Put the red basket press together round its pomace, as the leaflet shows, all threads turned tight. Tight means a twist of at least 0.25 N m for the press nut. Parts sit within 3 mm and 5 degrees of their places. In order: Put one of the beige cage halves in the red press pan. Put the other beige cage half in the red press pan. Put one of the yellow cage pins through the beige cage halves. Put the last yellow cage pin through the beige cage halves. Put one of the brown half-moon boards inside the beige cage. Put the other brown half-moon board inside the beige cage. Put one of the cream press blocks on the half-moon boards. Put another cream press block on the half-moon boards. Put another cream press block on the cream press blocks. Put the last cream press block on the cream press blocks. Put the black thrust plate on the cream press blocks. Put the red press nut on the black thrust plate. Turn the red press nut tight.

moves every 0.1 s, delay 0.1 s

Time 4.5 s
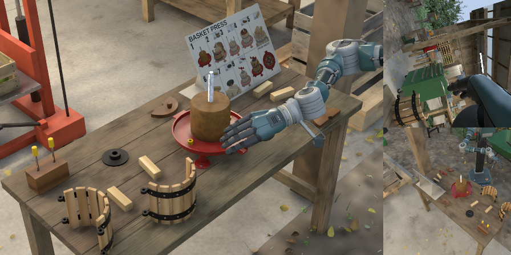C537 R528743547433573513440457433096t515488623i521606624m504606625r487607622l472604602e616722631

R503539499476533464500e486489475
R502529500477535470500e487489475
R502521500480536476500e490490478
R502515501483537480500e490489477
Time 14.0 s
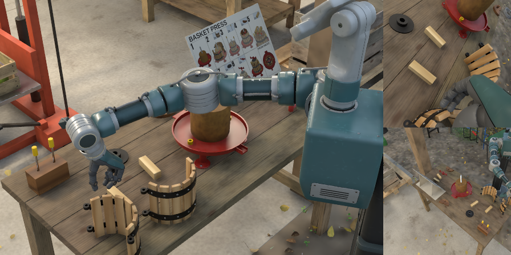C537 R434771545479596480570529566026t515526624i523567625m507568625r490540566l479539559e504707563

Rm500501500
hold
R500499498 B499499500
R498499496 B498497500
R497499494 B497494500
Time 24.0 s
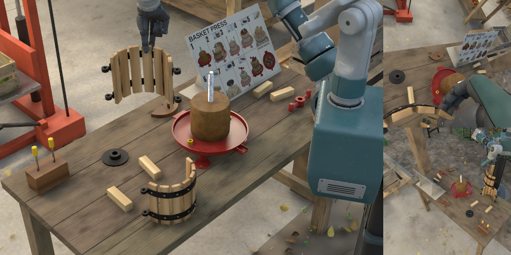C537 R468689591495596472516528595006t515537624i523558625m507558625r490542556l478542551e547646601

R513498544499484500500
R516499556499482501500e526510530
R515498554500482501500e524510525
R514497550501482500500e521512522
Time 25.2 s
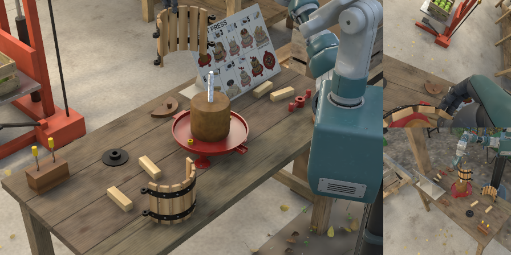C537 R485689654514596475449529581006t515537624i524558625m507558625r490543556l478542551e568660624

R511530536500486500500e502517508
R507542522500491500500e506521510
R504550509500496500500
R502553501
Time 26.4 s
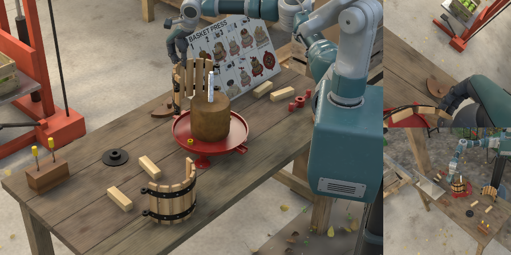C537 R490748672519596479433528569006t515537624i524558625m506558625r490543556l478542551e576687635

R508516491
R506506494
hold
hold
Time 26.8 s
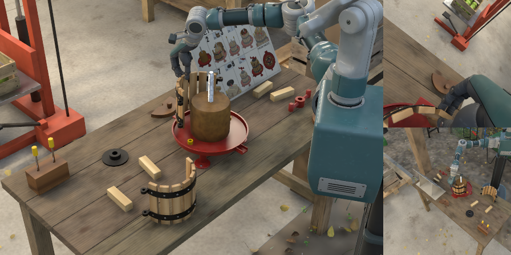C537 R493759669518596480433527569006t515537624i524558625m506558625r490543556l478542551e579690636

hold
hold
R501498498
R500498497t503520492
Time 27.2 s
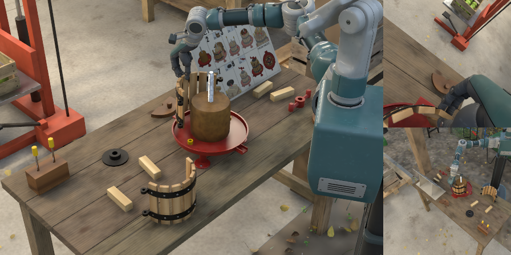C537 R493759669519596480433528569006t515537624i524558625m506558625r490543556l478542551e579690636

hold
hold
hold
R502498498
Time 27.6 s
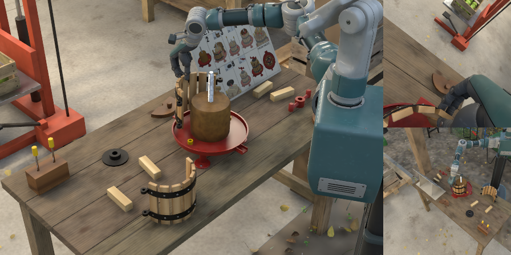C537 R493759668519596480433528569006t515537624i524558625m506558625r490543556l478542551e579690636

R503500498500499499500
R504502497
R504504496500500499500
R505506496
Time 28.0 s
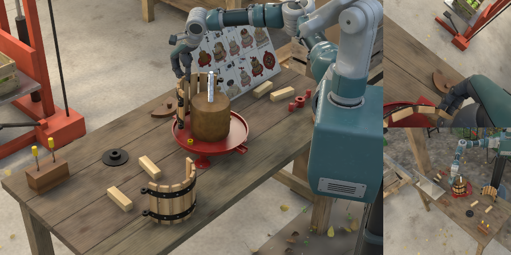C537 R494760668519596480432528568006t515537624i524558625m506558625r490543556l478542551e579690636

R506507495500500499500
R506507496
R505505496500500499500
R504503497
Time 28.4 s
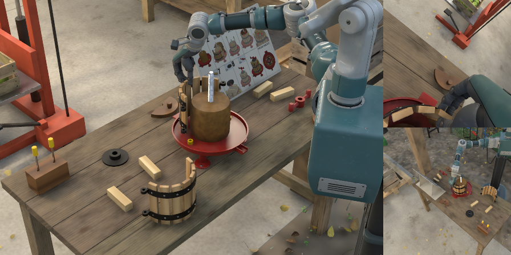C537 R496763667520596480433529568006t516537624i524558625m506558625r490543556l478542551e581691636

R503501498
hold
hold
hold
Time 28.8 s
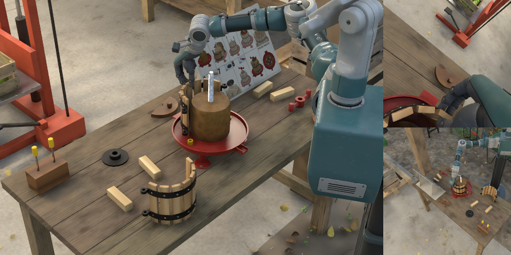C537 R497765666521596480433529568006t516537624i524558625m506558625r490543556l478542551e581691636

R501498498
R501498497
R502498496500499500500
R503499495
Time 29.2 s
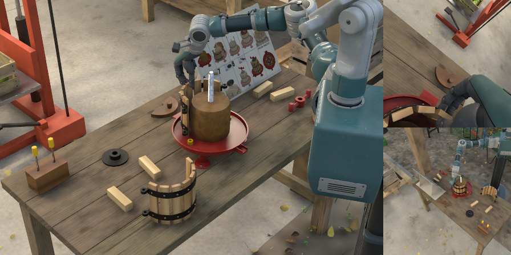C537 R497765666521596480433529568006t516537624i524558625m506558625r490543556l478542551e581692636

R505499494
R506498493
R507498492
R507498492
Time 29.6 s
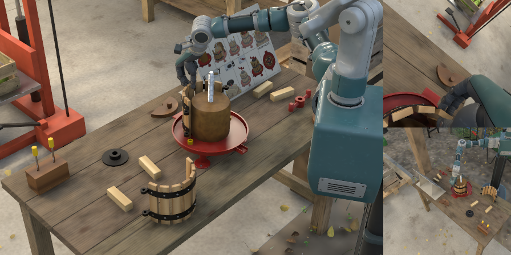C537 R498765664521596480432529568006t516537624i524558625m506558625r490543556l478542551e584692636

R507499493
R505499494
R504498496
R503498497
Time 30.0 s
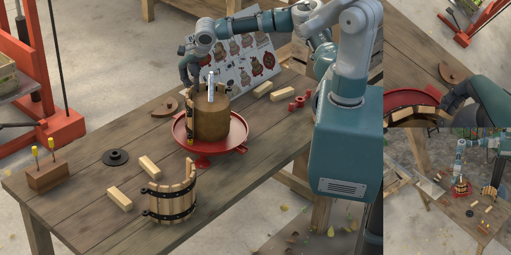C537 R501765662521596480432529568006t516537624i524558625m506558625r490543556l478542551e587692637

hold
hold
hold
R501498498501500501500
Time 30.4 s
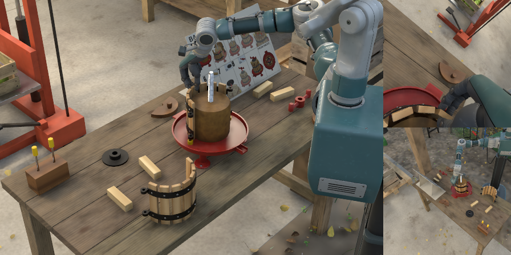C537 R501765661521596480433529568006t516537624i524558625m506558625r490543556l478542551e587692637

R501498497502500503500
R502498498503500503500
R502498498503500503500
hold
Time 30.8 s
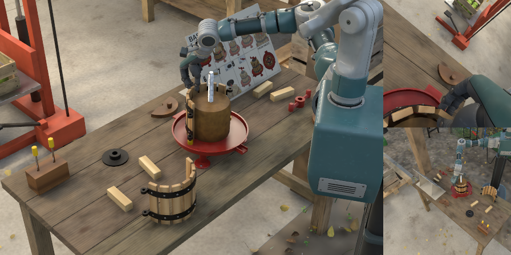C537 R501765661518597483432525569006t516537624i524558625m506558625r490543556l478542551e590693637

hold
hold
hold
R501499499
R501500499
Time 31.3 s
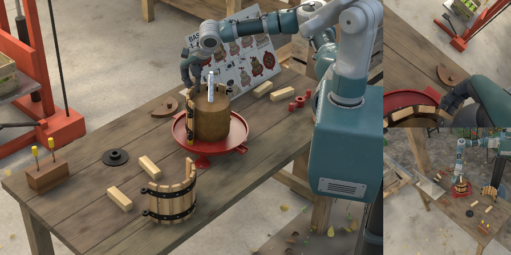C537 R501765661517597484431523569006t516537624i524558625m506558625r490543556l478542551e591693637

hold
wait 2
R501499498t501510497i499496499m500496499
Rt500499500i500499500m500499500
Ri500501500m500501500
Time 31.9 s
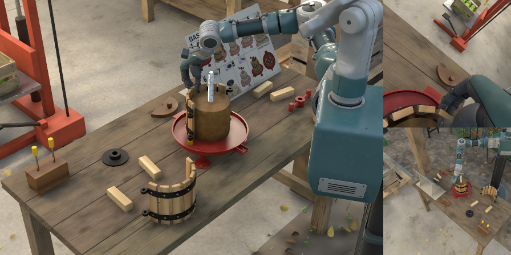C537 R501766661517597485431523569007t516537624i524558625m507558625r490543556l478542551e590693637

Rt500499500i500502500m500502500
Rt500499500i500502500m500503500
Rt500498500i500503500m500503500
Rt500491500i500507500m500507500r500498503l500499501
Rt500492500r500497504l501498505
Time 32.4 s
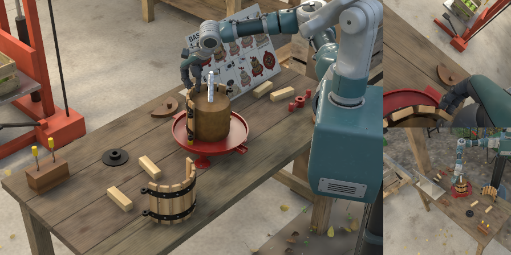C537 R502766661517597484431523569013t515533624i524561626m507562625r490543556l478542551e590693637

Rr500498506l500499504
Rl500499503
Rl500500502
Rr500500502
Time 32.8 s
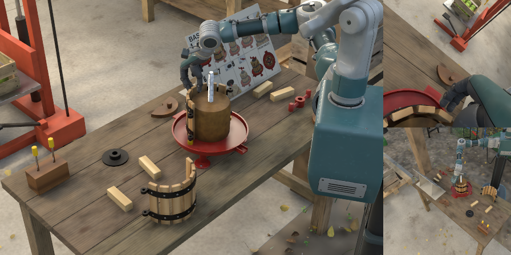C537 R502766661517597484431523569026t515526624i524567626m507567625r490540562l478540556e590693637

R501496499r500500502l501500502
R501490499r500500502
R501483499r500500502l500500502
R500477498l500500502
R501476498r500500501
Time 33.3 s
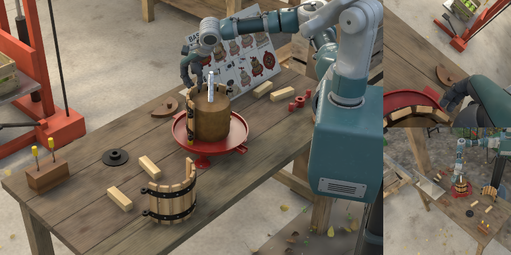C537 R502762661517597484431523569026t515526624i524567626m507567625r490540565l478540558e591693637

R501479499
R501485499
hold
hold
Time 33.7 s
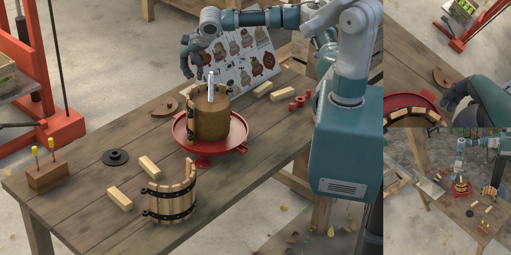C537 R502754661517597484431523569026t515526624i524567626m507567625r490540566l478539560e592692637

R500499499
hold
R498497494501500501500t500499500i500502500m500502500
R492493487501499501500
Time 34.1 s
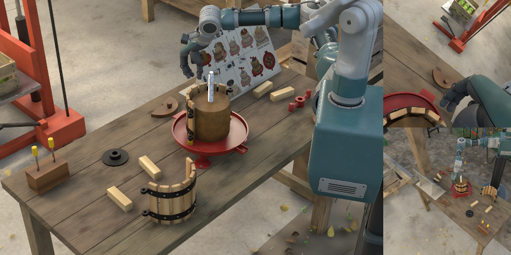C537 R501753661517597484431523569026t515526624i524567626m507567625r490540566l478539560e592692637

R490491474501497501500t500498500
R493494458502494503500t500499500
R498497447504492504500e507500500
R501499443504491504500e506499500
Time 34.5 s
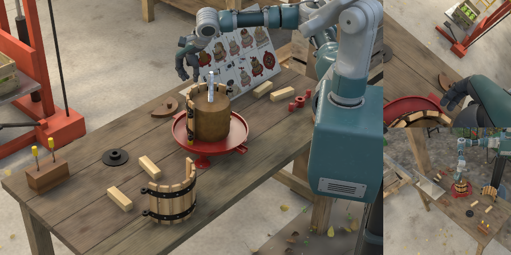C537 R498751653516598486429521567029t515525624i524569626m507569625r490540566l478539560e592691637

R501500442503490505500e503501500
R501501443502490505500
R501500443502491505500
R501500443503491505500
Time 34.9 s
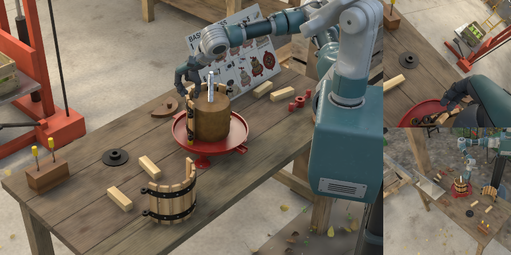C537 R497751626509599495418511556029t515525624i524569626m507569625r490540566l478539560e593691637

R502501443502490505500e488494499
R503501443502490504500
R503501443502491505500
R504502443501491505500
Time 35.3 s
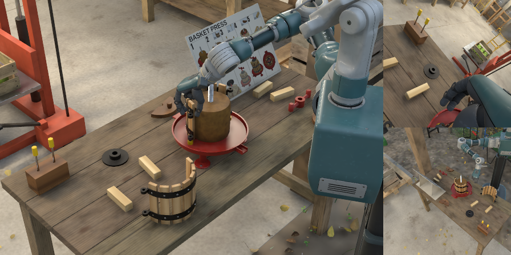C537 R497751605503600499411503545029t515525624i524569626m507569625r490540566l478539560e587689636

R504503444501491505500e470494495
R504502446501491505500e465492491
R504502453501493504500
R503502465501495503500
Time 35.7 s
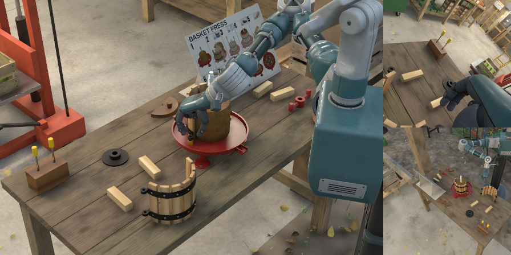C537 R497753578494600503405494531029t515525624i524569626m507569625r490540566l478539560e572686634

R502501479500497502500
R502500491
hold
hold
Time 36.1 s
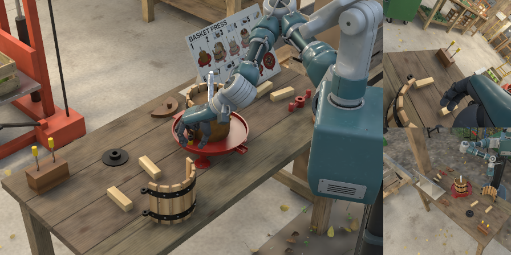C537 R498753568491600503404491526029t515525624i524569626m507569625r490540566l478539560e564686631

hold
hold
hold
B500501495
B500503487
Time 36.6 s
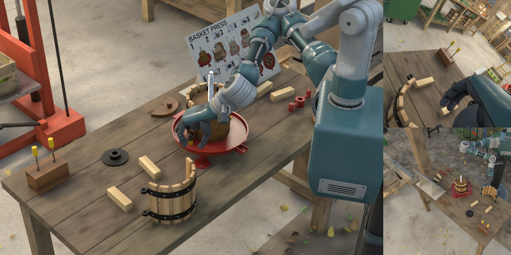C537 R498753568491600503404491526029t515525624i524569626m507569625r490540566l478539560e564686631

B500505477
R501499498 B500507467
B500509458
B500510451
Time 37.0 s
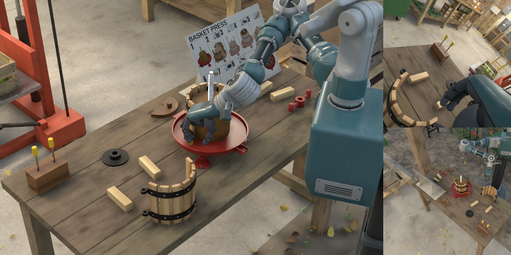C537 R502753573492600503406491534029t515525624i524569626m507569625r490540566l478539560e571686631

B500512444
B501513437
B501515432
B501515428
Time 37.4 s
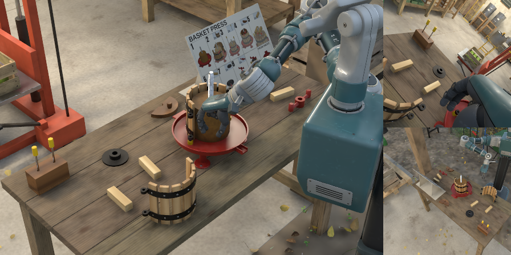C537 R514753584492600505414491550029t515525624i524569626m507569625r490540566l478539560e590686629

B501516424
B501516421
B501517419
B501517419
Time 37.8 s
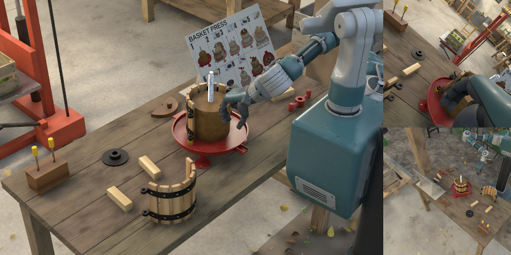C537 R531753594494600506428491569029t515525624i524569626m507569625r490540566l478539560e616686620

B501517421
B501516424
B501515426
B501515430
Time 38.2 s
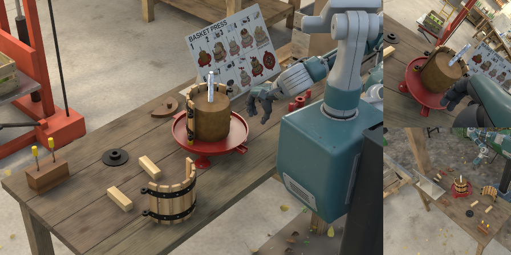C537 R550753600495600508446491584029t515525624i524569626m507569625r490540566l478539560e639686605

B501514436
B500512443
B500510449
B500509457
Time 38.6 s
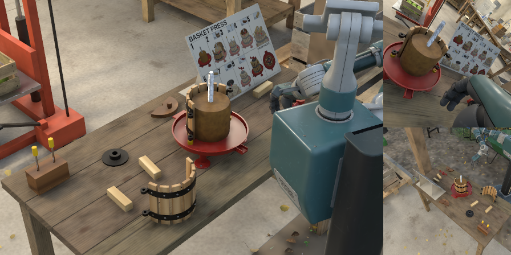C537 R567753602497600508463491593029t515525624i524569626m507569625r490540566l478539560e655686589

B500507465
B500505475
B500503484
hold
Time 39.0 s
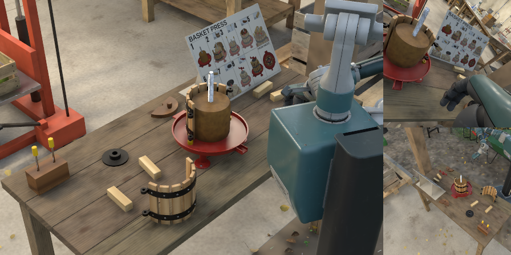C537 R575753601498600509473491596029t515525624i524569626m507569625r490540566l478539560e663686578

hold
hold
hold
hold
R491500493501498500500
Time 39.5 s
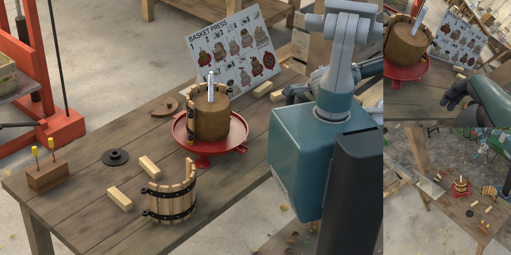C537 R576753601498600509473491596029t515525624i524569626m507569625r490540566l478539560e664686577

R481502488502497501500
R469503482503495501500
R461504477504493501500e457500525
R456505473505492502500e451501527
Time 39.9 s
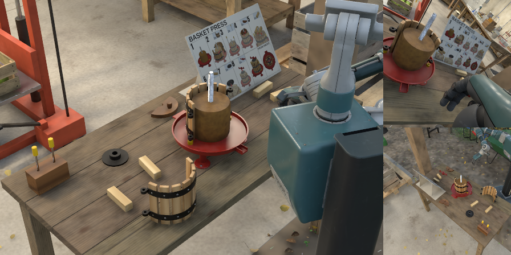C537 R570754598497599511470489595029t515525624i524569626m507569625r490540566l478539560e656686583

R455505472505491502500e448506524
R455504472504491502500e445508519
R456505473504492503500e444511514
R456505473505492503500e443512510
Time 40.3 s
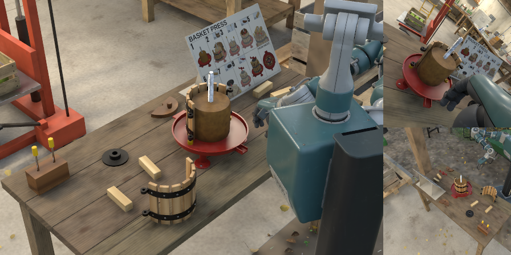C537 R548756586492598517457481588029t515525624i524569626m507569625r490540566l478539560e632688594

R455505473505492503500e443511506
R455505473504491503500e447512501
R455505473504491503500e449512497
R456505473504492503500e450510494
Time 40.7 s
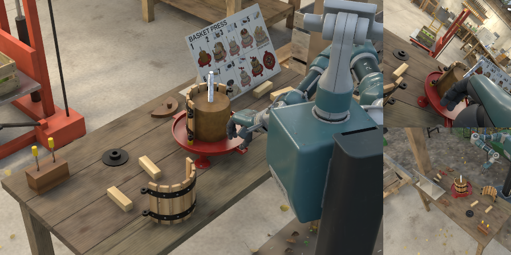C537 R528759575486596523448473581029t515525624i524569626m507569625r490540566l478539560e606693597

R456505473504492503500e454510492
R455505473504491504500e457511489
R456506473504491504500
R461512476503492503500e474539488
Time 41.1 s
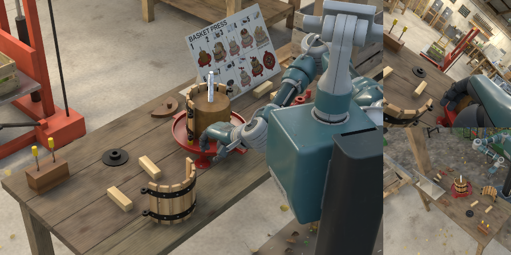C537 R508761564478594526439466572029t515525624i524569626m507569625r490540566l478539560e585698594

R468519480502494503500e488557490
R482521489e498551491
R493520495501499501500e505536495
R499513498e506520498
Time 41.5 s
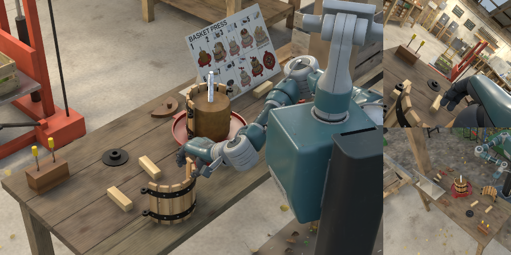C537 R494768557473592527435462565030t515525624i524569626m507569625r490540566l478539560e577716589

hold
R501500500
hold
hold
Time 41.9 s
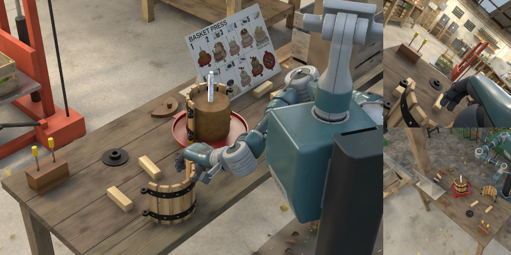C537 R494771556473592528434461565030t515525624i524569626m507569625r490540566l478539560e578721588

hold
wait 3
R500506501e506511499
R499512502500500501500e511523497
R499516502e512527495
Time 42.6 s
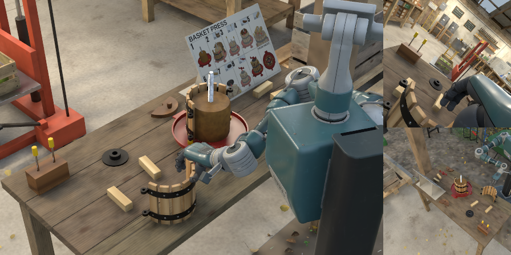C537 R494771557473592528434461565030t515525624i524569626m507569625r490540566l478539560e579723588

R499518501e511526494
R500517500e507519494
R500515499
R500509499
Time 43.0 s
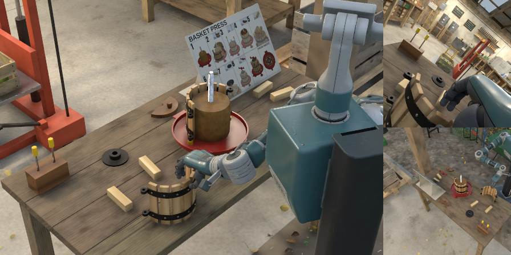C537 R494779558472592527435461565030t515525624i524569626m507569625r490540566l478539560e583733585

hold
hold
Rt500503500i500496500m500497500
Rt500506500i500494500m500494500
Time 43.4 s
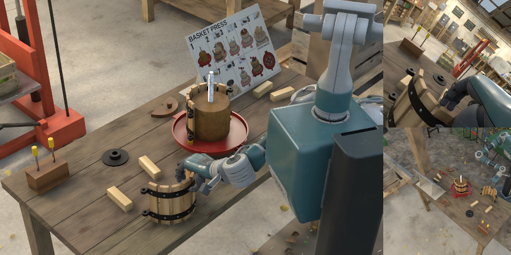C537 R494782558472592528435461565030t515525624i524569626m507569625r490540566l478539560e584735585

Ri500494500
Rt500505500i500494500m500494500
Rt500504500i500494500m500494500
Rt500504500i500494500m500494500
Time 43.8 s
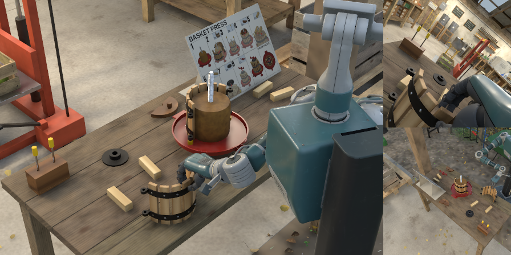C537 R494782558472592528435461565015t515531624i524561626m507562626r490540566l478539560e584735585

Rt500505500i500494500m500494500
Rt500505500i500499500m500494500
Rt500503499i499497499m499498499
Rt501510496i498493497m499495496r500500498l501500498
Rt501515494i498490496m499492495r500500497
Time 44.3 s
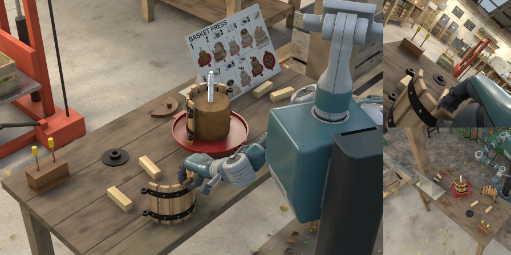C537 R494782558472592528435461565008t515534625i524558626m507557627r490540566l478539560e584735585

Rt502517494l501500497
Ri498491497m499492496r500500497
Rr500500497l501500498
Rl500500498
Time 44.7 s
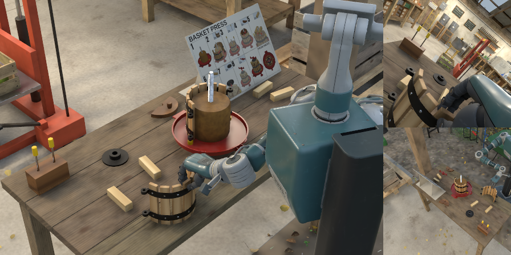C537 R494782558472592528435461565006t515535624i524556626m506557625r490540562l479540556e584735585

Rr500500497l500500498
hold
R500498499r500501497l500501498
R500493499
R500487500
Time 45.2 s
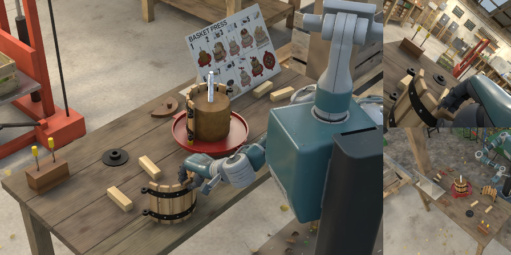C537 R494782558472592527435461565006t515535624i524556626m506556625r490540559l479540554e584735585

R504482503t501516494r500501498l500501498
R510478507e510486510
R517478515e520483514
R523481521r499502499e530482516
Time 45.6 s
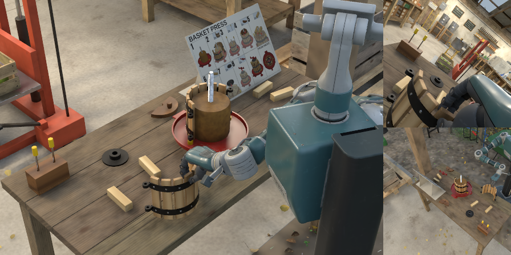C537 R496775559472592527435461565006t515535624i524556626m506557625r490541556l478541551e586731587

R529480526e540481516
R532478529e546477515
R533477531500500500500e551473513
R533477531e554473509
